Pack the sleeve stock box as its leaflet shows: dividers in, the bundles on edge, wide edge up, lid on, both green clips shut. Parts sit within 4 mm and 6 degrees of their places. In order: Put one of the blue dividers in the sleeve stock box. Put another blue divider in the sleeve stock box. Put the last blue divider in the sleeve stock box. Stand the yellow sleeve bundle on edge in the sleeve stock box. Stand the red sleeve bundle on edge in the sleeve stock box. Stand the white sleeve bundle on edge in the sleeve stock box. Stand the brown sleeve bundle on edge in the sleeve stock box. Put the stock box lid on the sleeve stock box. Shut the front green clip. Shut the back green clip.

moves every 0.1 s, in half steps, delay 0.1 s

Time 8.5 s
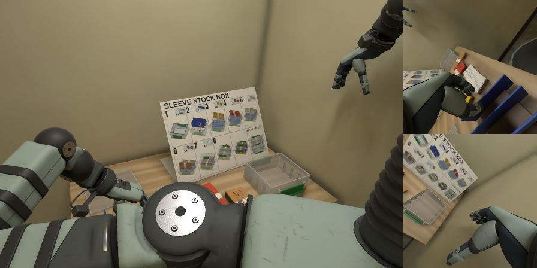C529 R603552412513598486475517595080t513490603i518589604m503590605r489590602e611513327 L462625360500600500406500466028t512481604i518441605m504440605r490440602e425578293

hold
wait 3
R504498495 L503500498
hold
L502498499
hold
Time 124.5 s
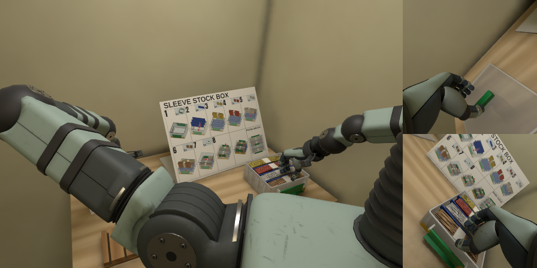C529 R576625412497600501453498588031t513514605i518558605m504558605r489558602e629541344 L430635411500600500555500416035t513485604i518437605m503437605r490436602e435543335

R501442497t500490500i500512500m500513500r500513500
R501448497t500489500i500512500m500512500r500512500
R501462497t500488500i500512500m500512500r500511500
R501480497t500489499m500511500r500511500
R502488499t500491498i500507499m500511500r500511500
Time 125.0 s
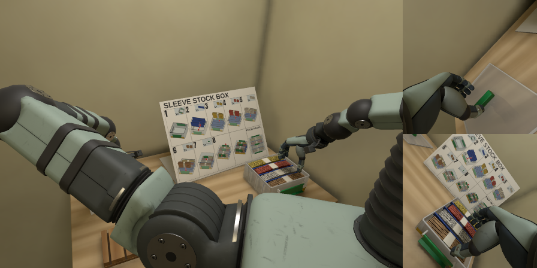C529 R575613412497600501453498588071t512496605i518580606m504580605r489580602e629534340 L430635411500600500555500416035t513485604i518437605m503437605r490436602e435543335

Ri500506499m500508500r500508500
Ri500506499r500505500
Ri500504499
hold
hold
hold
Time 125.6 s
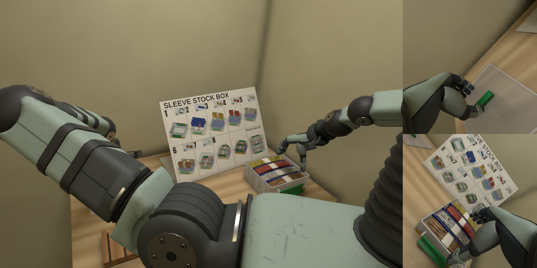C529 R575612412497600501453498588080t512490603i518589604m504589605r489590602e629534340 L430635411500600500555500416035t513485604i518437605m503437605r490436602e435543335

hold
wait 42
R508504477505502493500 L502508496t500498500i500502500m500502500r499502500
R517512456509502483500 L502518496t500495500i500505500m500505500r499505500e506504515
R528522427512502477500 L502528495r500505500e511502524
R537530408515502473500 L500530496500502500500t500496500i500504500m500505500r500505500e511506528
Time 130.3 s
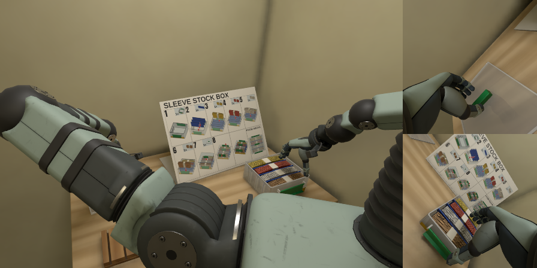C529 R577614407504600505454498589080t512490603i518589604m504589605r489590602e629532338 L430638411500600500554500416030t513482604i518440605m503440605r489440602e435544336

R540534399516502472500 L501526497t500496500i500504500m500505500r500505500e509506525
R537532403515502473500 L502518499i500504500m500505500r500505500e509504520
R530528419512502477500 Lt500496500i500504500m500505500r500505500
R525522435511502480500e469492506 Lt500496500i500504500m500505500r500505500
R517514458507502484500 Lt500496500i500504500m500505500r500505500
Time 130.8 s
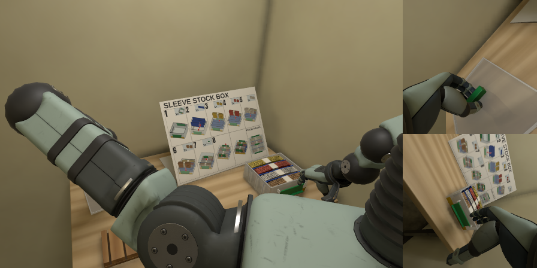C529 R586622384527595517455497589080t512489603i518589604m504589605r489590602e628525334 L430644410500600500554500416018t513477604i518446605m503447605r489447602e438544341

R510508473506502490500 Lt500496500i500504500m500505500r500506500
Lt500496500i500505500m500505500r500506500
R502500495501500497500 Lt500501500i500505500m500500499r500501500
Li500505500m500499499
Lt500496499i500501500m500502499r500502499
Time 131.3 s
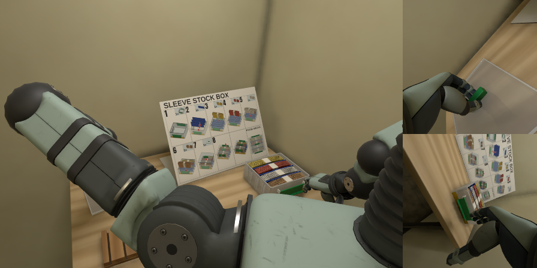C529 R588624380534592520455497589080t512489603i518589604m504589605r489590602e622524335 L430643411500600500554500416012t513476605i518451606m503451605r489452603e438544340

L501486497t501488497i500503498m500504499
L504472495500498500500t501482495i499506497m500506499r501503499
L522450483504494502500t501480493i499509496m500506498r501503499e529444502
L546436464506490506500t501482494i499510496e560412512
R503500498 L580432450507484508500m501506497e587398524
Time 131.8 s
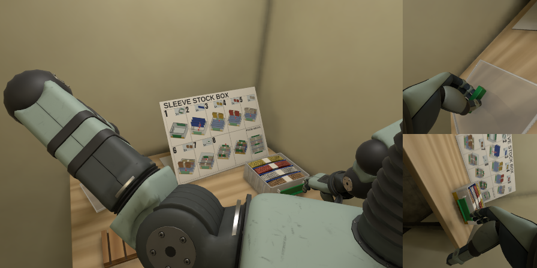C529 R588623380534592520455497589080t512489603i518589604m504589605r489590602e622524335 L432637408499600501556501417009t513473604i517451605m503452605r490453602e440539340

L606438444508480507500i500511496e594414527
L623448449508480507500
L629458456506484506500
L635464470505488504500
L638468479505490504500
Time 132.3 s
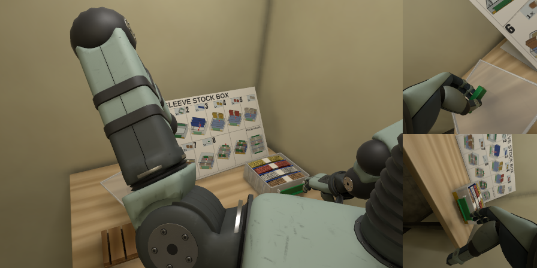C529 R588624380534592520455497589080t512489603i518589604m504589605r489590602e622524336 L460623396492599507568510427009t514473605i518451605m504453605r490454602e465518347

L641470489e645482528
L643474497501498502500e629490512
L643476509502502499500e615496499
L641480517500506500500t499482494i499510496e603500492
L638484525499508498500
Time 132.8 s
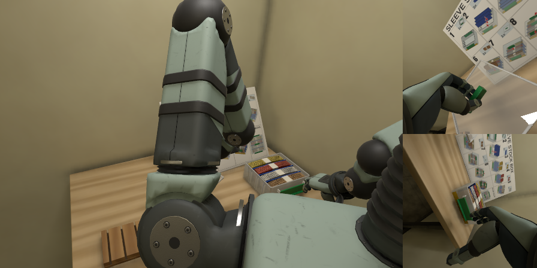C529 R588624380534592520455497589080t512489603i518589604m504589605r489590602e622524336 L496616395490599509569514429009t514473605i518451605m504453605r490454602e501512352

L638486532497512499500
L633488540497514499500
L632490547496518498500
L629494553495520496500
L622496557495522496500
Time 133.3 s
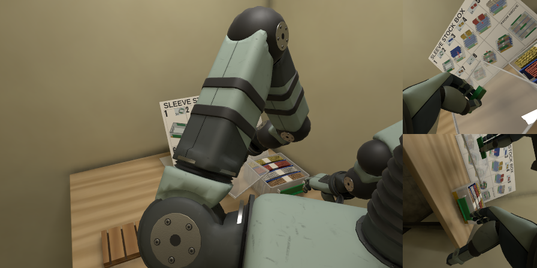C529 R588624380534592520455497589080t512489603i518589604m504589605r489590602e622524336 L535614406492599507559511420009t514473605i517451605m504453605r490454602e525517350

L618498562495524496500e542548525
L609502562495524496500e533556534
L596506560495524496500e526562538
L583510557495522496500e528562530
L560512544497518495500e521554525
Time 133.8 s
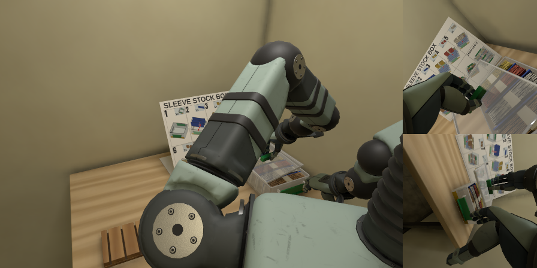C529 R588624380533592520455497589080t512489603i518589604m504589605r489590602e622524336 L563615422496600503541504409009t514473605i517451605m504453605r490454602e535531357

L541512532498514497500e516546521
L522510518499508498500e507534517
L508508509e505520509
L501504502
hold
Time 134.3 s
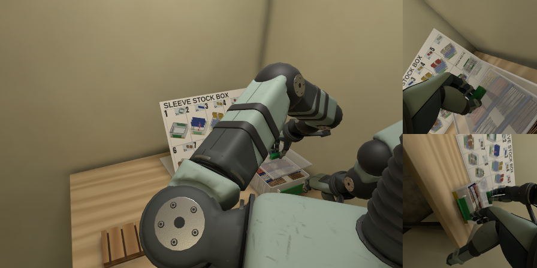C529 R588624380533592520455497589080t512489603i518589604m504589605r489590602e622524336 L569618427497600501535502406009t514473605i517451605m504453605r490454602e537538360

hold
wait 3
L497498499t498483494m500507497r500501500
R495498498 L495498498
L495498498
hold
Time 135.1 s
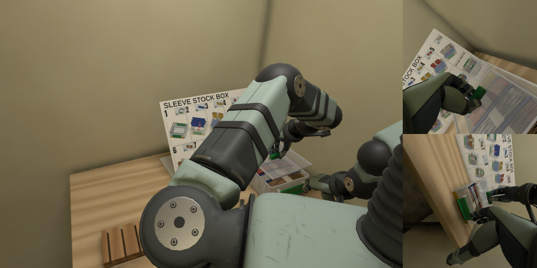C529 R588624380533592520455497589080t512489603i518589604m504589605r489590602e621524336 L569618427497600502535502406009t513473605i517451605m503453605r490453603e537538360

hold
R499500498
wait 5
L502500496493506499500
R499498498 L509506495487508501500
L506514494486506503500
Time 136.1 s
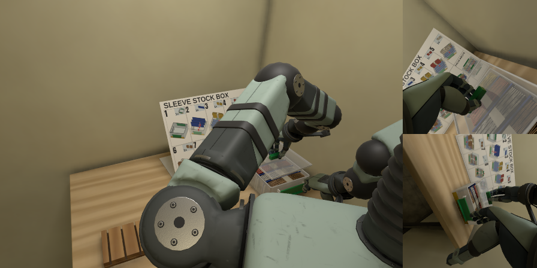C529 R588624380533592520455497589080t512489603i518589604m504589605r489590602e621524336 L569619426498600499533499405009t513473605i517451605m503453605r490453603e537538360

L501522493490502503500
L499522494
L497518495
L496510493
L495504491
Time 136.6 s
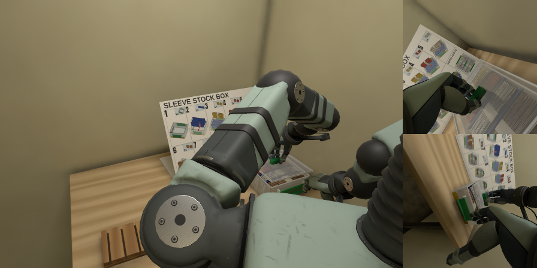C529 R588624380533592520455497589080t512489603i518589604m504589605r489590602e621524336 L570624425496600493531495405009t513473605i517451605m503453605r490453603e538542361

L496498489
L494498485
L495502487502500499500
L495506491505500497500
L496508493510502497500
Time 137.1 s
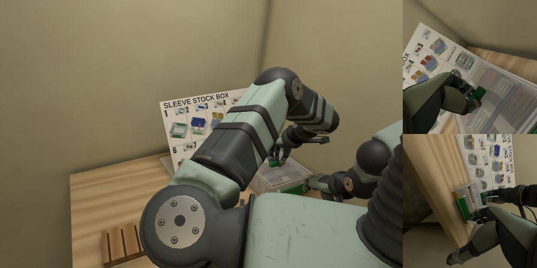C529 R588624380533592520455497589080t512489603i518589604m504589605r489590602e621524336 L569625423496600494531495405009t513473605i517451605m503453605r490453603e536540361

L496510493510500497500
L498508497i500509497m501508496r500503499
L497506499502500499500
hold
hold
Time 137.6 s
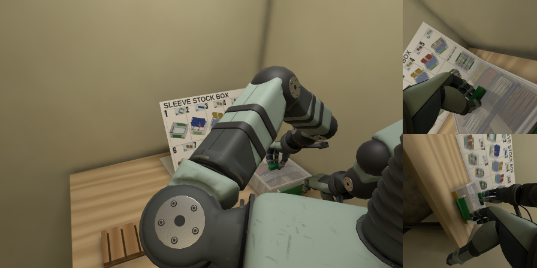C529 R588624380533592520455497589080t512489603i518589604m504589605r489590602e621524336 L569627423498600499531500405009t513473605i518451605m503453605r489454603e536540362

L499498498
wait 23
L494498494
L491496489
L485496481
L481496474
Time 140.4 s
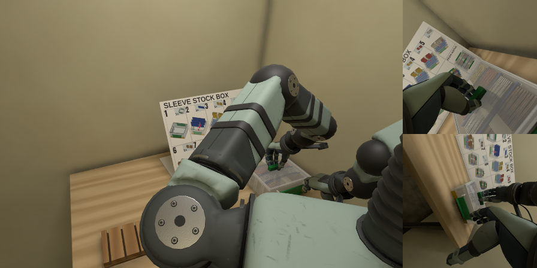C529 R588624380533592520455497589080t512489603i518589604m504589605r489590602e621524336 L568627421498600499531499405009t513473605i518451605m503453605r489454603e535539362

L475498468
L476498465
L477498467
L479498471
L483498478
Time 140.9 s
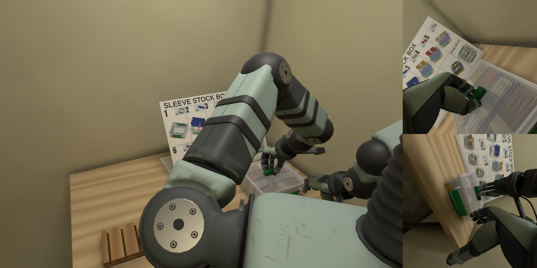C529 R588624380533592520455497589080t512489603i518589604m504589605r489590602e621524336 L562627414498600499531500405009t513473605i518451605m503453605r489454603e531534361

L489498485
L495498491
hold
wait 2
Rt508498500i500496501m500495500r500498500
Rt507492497i500492502m500492501r500492502
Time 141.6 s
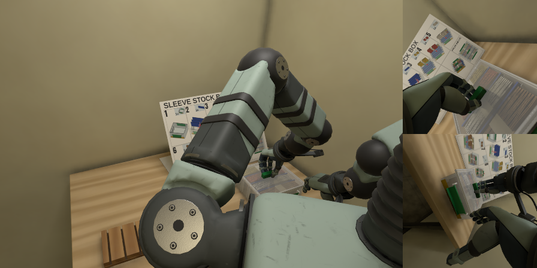C529 R588624380533592520455497589080t513489603i518589604m504589605r489590602e621524336 L561627412498600499531499405009t513473605i518451605m503453605r489454603e529532361

Rt507490496i501492502m499492501r498492502
Rt506489495i503492502m498493501r497492502
Rt504490494i503492501m499492500r497492501
Rt505493496i502492501m500492500r498492501
Rt506495496i500492501m500492500r499492501
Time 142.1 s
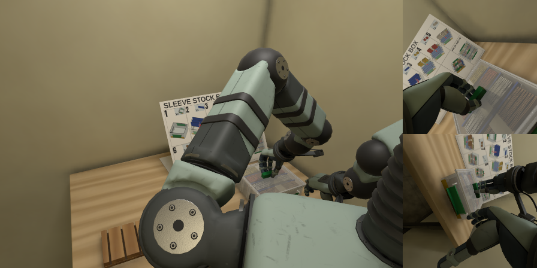C529 R588624380533592520455497589080t523476597i521576607m502577606r486578605e621524336 L561627412498600499531499405009t513473605i518451605m503453605r489454603e529532361

Ri499492500m500493499r500492500
Rt505497497i499492500m500493499r501492500
Ri499492500m500493499r501492500
Ri499492499m501493498r501493499
Rt502500500i499492499m501493498r501493499
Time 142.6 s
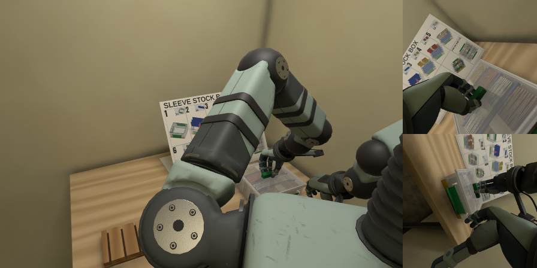C529 R588624380533592520455497589079t530473594i520564607m502566605r487566605e621524336 L561627412498600499531499405009t513473605i518451605m503453605r489454603e529532361

R499498498501502502500t507500498i499487497m501488496r502487498 Lt499488496i499507497m500507496
R501498497501512506500t508500498i499487497m500488496r502488497 Lt500496499i500502499m500502499r500501500
R505498493501526513500t509500497i499488496m500489495r502488496 Lt500501500i500499500m500499500r500499500
R509498488498544522500i499488495m500490496r502488495
R514496485500558528500t506500499i499489495m501491497r501489495 Li500499500m500499500r500498500
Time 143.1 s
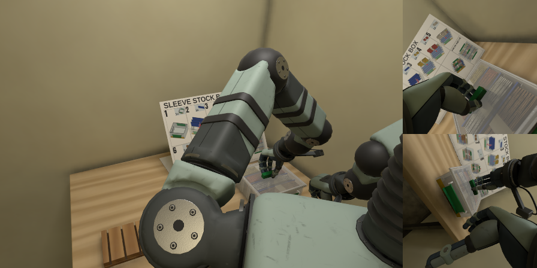C529 R589624379529594517467494594062t540473592i518546603m503550599r489550601e620524336 L561627412498600499531499405012t513475605i518450605m503452605r489453603e529532361

R519494485500566532500t504500499i499489494m501492497r501489494 Lt500501500i500499500m500499500
R519494485500566532500t506499498i499492495m501492497r501491494 L497496499t500503500i500497500m500497500r500497500
R516496484500566532500t511498493i499495496m500492496e493498499 L499494498t499506500i500493500m500492500r500493500
R514496485499566531500t515499491i499497497m500493496 L499490498t499508500i500490500m500489500r501491499
R513494486499568531500t512498491 L499480498t500508500i500490500m500489500r500488499
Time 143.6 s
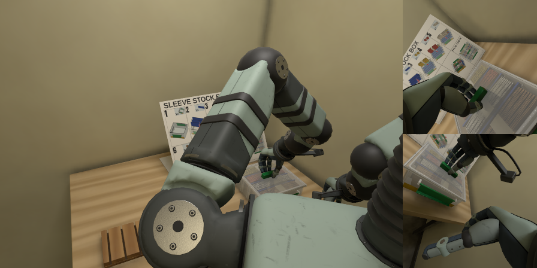C529 R592623375507600506525492596045t552477590i517533595m504537594r491535593e615522336 L560626412498600499531499405021t513479605i518445605m503446605r489448603e529532361

R509492488500568528500t508500494 L494470501502502499500t500504500r500490500
R506492490499568526500t507501496 L475460517498508492500m500496500
R502494492499568526500 L454460537493512483500
R499494494500568525500t505501497e503504505 L429478561490516478500
R495494496499568523500t509502493 L419502571489520476500
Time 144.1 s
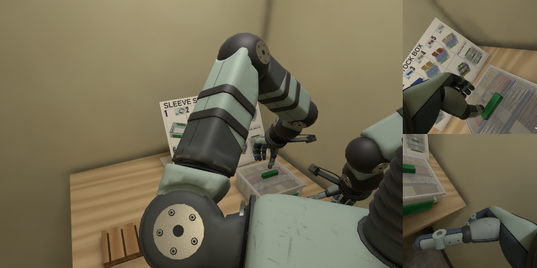C529 R594621372484598510580507560043t566477581i516532594m504534592r491535593e613521335 L553618419507600495523493403035t513485605i518437605m503437605r489437602e513526363

R493492499497570523500t509502493 L423516567492518477500
R490492503496570521500t507502494 L440516552494514481500
R489490504497570520500t507502494 L460510532495510487500
R485490506496568518500t507502494 L478504517497508490500
R480492509495568516500t506502494 L491502505
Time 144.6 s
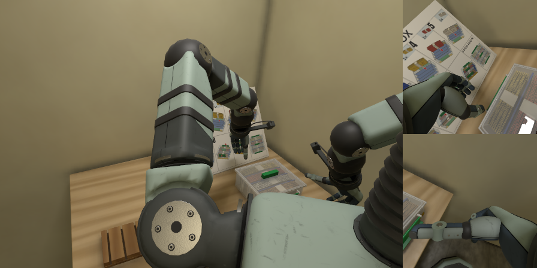C529 R591619374475594522597526502039t578481571i516532594m504534592r491535593e612522337 L540621431521597486509484402035t513485605i518437605m503437605r489437602e494531368

R474492515495570516500t507502491
R470490520494570515500t507501490
R464490522492570514500e469518518
R459492525492568514500t505503493e462522519
R458494528493564511500t506504490 L499498498
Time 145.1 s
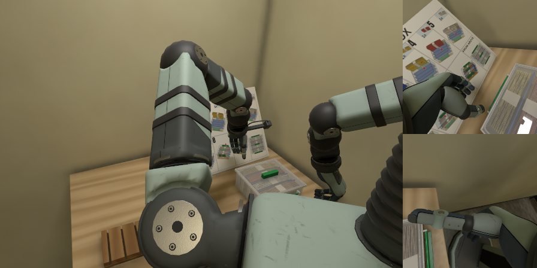C529 R582617380479593531575536444035t588485560i516532594m504534592r491535593e606527341 L539622431522597486509484402035t513485605i518437605m503437605r489437602e493531369

R462496526493558511500t506504490
R467498523493550508500t504502494e468522513
R478502517495540507500t503502495e475516509
R487502510497528506500t503503493
R495502503498518505500t504503489
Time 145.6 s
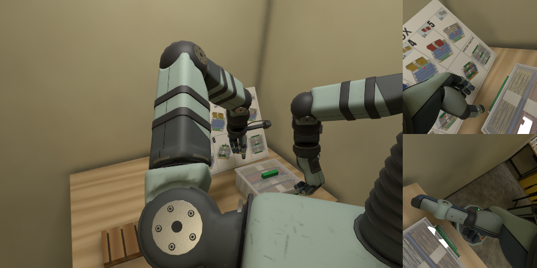C529 R575617386485593534544537418030t595490551i516532594m504534592r491535593e600531344 L539622431522597486509484402035t513485605i518437605m503437605r489437602e493531369

R500502500499510503500
R501502497501504502500t502502494
Rt502503494
Rt502503494
hold
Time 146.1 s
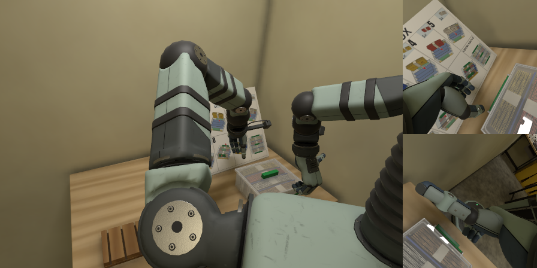C529 R575618386485593535537538415026t599494538i516532594m504534592r491535593e601533345 L539622431522597486509484402035t513485605i518437605m503437605r489437602e493531369

Rt502502495
Rt502503495
Rt502503493
Rt501502492
R502498496 L503498498
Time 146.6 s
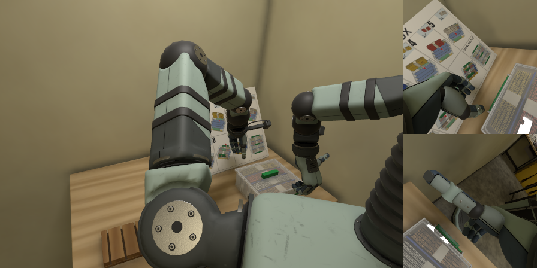C529 R575618386485593535538538415018t602502531i516532594m504534592r491535593e601533345 L539622431522597486509484402035t513485605i518437605m503437605r489437602e493531369

R504498495 L505498497
Rt500499499
hold
hold
R500534496500498500500
